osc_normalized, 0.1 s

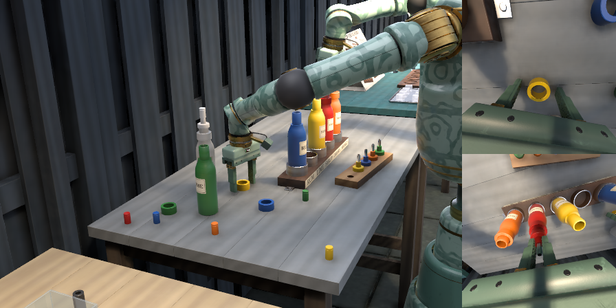R 499 28 239, 18 7 -98, -33 95 0, 13. L 493 409 16, 1 -1 -100, -7 100 -1, 68. Base. Camera -559 1363 593, 71 -62 -32, -67 -74 -5

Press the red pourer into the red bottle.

[0.000, 0.000, 0.000, 0.000, 0.000, 0.000, 1.00, 0.001, -0.002, 0.000, 0.000, 0.000, 0.000, -0.23, 0.000, 0.000, 0.000]
